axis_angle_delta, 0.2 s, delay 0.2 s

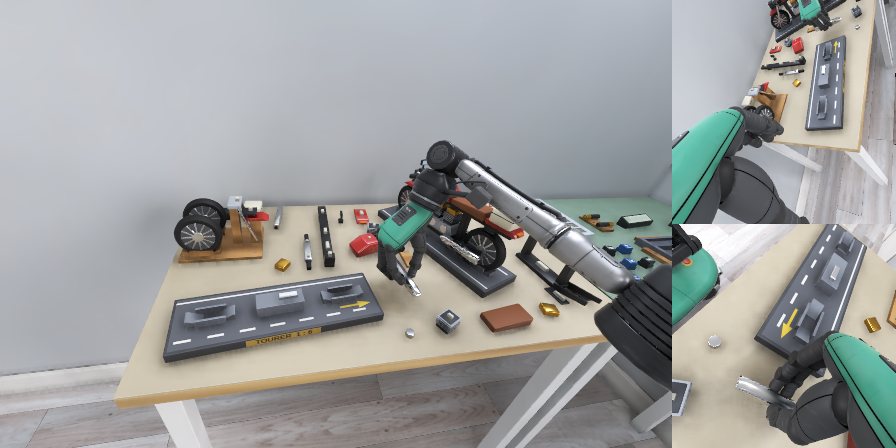R 585 -279 50, -12 -22 -97, -6 97 -22, 10, tips 15 33 124, 23 58 126, 7 59 125, -10 41 56, -22 41 52. L 468 300 293, -1 0 -100, -57 82 0, 96, tips 15 12 123, 21 -106 124, 4 -106 125, -13 -107 122, -28 -104 102. Base. Camera 218 -24 423, 80 -24 -54, -24 -97 7

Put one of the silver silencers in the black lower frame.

right position: 0.0 -1.1 3.1; rotation: 0.02 0.00 -1.00 19.2; gripper: 0.0; thumb: 0.2 1.7 -0.6; index: -0.1 -0.9 -0.3; middle: -0.1 -0.9 -0.4; ring: 0.0 0.2 -0.1; little: 0.0 0.0 0.0
